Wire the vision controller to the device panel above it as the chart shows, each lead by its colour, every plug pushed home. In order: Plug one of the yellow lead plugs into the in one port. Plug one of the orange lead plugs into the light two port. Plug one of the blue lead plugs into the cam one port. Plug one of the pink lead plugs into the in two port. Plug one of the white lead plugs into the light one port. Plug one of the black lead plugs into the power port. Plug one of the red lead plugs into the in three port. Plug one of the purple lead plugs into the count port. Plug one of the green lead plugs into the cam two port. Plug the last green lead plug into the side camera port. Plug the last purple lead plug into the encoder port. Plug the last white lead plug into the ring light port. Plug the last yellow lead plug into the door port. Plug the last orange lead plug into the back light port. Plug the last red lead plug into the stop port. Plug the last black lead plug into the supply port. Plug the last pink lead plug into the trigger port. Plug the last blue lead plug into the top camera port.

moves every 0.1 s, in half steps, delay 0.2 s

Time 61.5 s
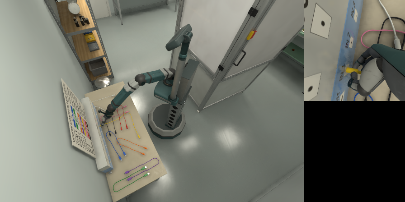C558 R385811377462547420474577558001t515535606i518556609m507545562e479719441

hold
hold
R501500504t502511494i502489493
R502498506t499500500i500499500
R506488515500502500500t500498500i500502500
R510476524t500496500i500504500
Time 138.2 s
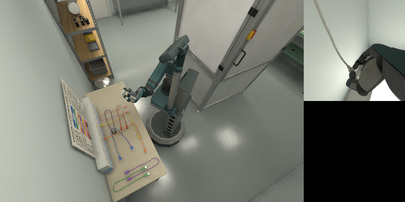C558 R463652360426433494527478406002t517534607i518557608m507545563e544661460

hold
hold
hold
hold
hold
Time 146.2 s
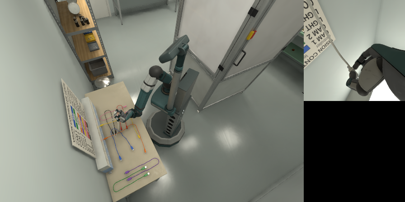C558 R442709353428431504521473406003t518534606i519557608m507546562e510678418

R551564443510484492500t501509496i502492496
R549562444510484492500t501508496i502493496
R548560447509484490500t500504498i500496498
R546558449511484489500t500504498
R541554451513486490500
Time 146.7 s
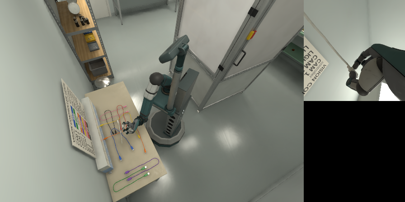C558 R455727337422439486533479408002t518534606i520557608m507546562e511684407

R535546452517488489500t501505497i501495497
R527544455522490485500t501506497i501494497
R519540462526492483500t501507496
R512540470528494483500t501508496i502492496
R501542480529496482500t501509495i502491495
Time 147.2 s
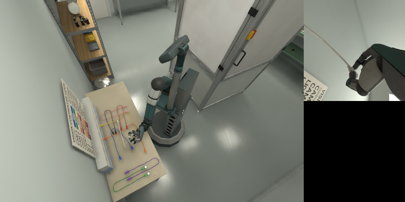C558 R463741324418452469541489409003t518534606i518557608m507546562e515686403

R490546491529500480500t501510495
R477548503529502480500
R467550509529506480500
R459554516528508478500
R454554520527508476500
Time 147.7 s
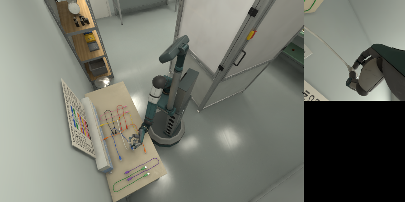C558 R460754321412475459541505409002t518534606i519557608m507546562e515683406

R453552523527510476500
R459546521526508479500
R475528514516506487500
hold
Rt500509496i501492495
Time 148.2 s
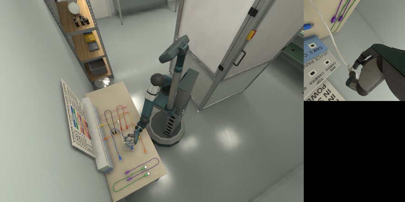C558 R449769325407502464536520409002t518534606i519557608m507546562e512682409

Rt500505497i500495497
R498500501t500504498i500496498
hold
R494506502503502497500
R480524510513504488500
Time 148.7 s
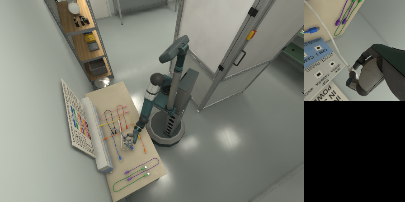C558 R448769326407503464536521409003t518534606i518557608m507546562e512682409

R465540516522508480500
R458546519525510477500
R460546518525510475500t500506497i501495497
R461544516525510475500t500507497i501494497
R461544516525510475500t500506498i501495498
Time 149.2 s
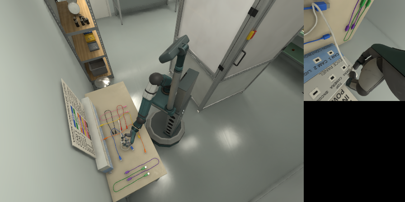C558 R441779329407522472534530411000t518536605i519554607m507546562e509683410

R462544517525510475500t500500502i500498502m500498512
R462542517525510475500t500501502
R461540516525510475500t500502502
R468532513520508479500t500504500i500499500
R485516506t500502499i500497499m499500500
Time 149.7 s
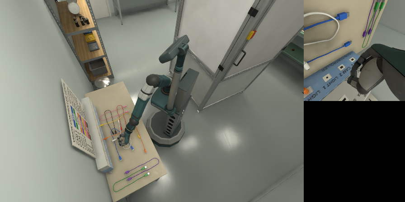C558 R431792334412547488534542416000t518539606i519552608m507543573e502688409

R498502501501502497500m500500497
Ri501497498
R500500500m500500497
R498498505
R492486523500504500500t500496501i499505500m499500500
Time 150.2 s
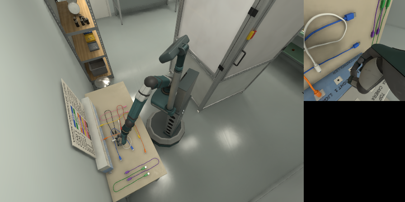C558 R428795336416553494535545418000t517540606i519551608m507543571e501689408

R481476544500508500500t500490501i498513500m500500503
R469470568500512500500t499486500i497517500m500500502
R461468586500516500500i498513500m500500502
R456474601500518500500t500493500m500500502
R452482607500520500500t500497500
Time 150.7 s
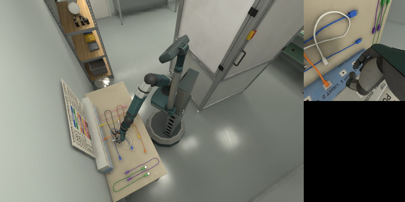C558 R423790347415553499529545416011t517529607i517566608m506543572e501684416

R452494605500520500500
R457502597500518500500
R466508576502514499500
R474510553500510500500
R486506529500506500500
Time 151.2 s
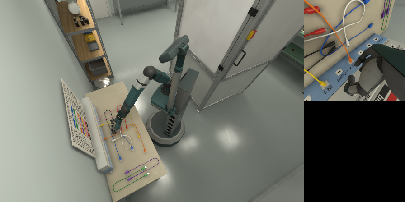C558 R412787373417553514514545412017t517524607i517569608m506543574e498680426

hold
hold
hold
B500500499
B500500493
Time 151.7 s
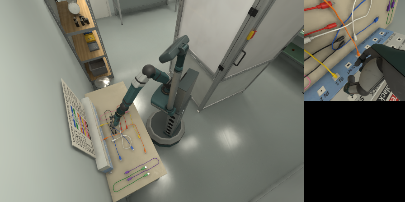C558 R409788378417553517511545411017t517524607i517569608m506543574e497680427

B500500482
B500500469
R499500503 B500500458
B500500449
R501500502 B500500441
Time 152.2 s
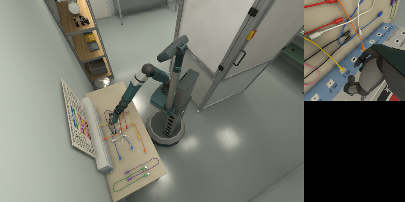C558 R404788391419553524504545411017t517524607i517569608m506543574e496680432

R501500502 B500500433
B500500427
B500500423
R501500502 B500500421
B500500421
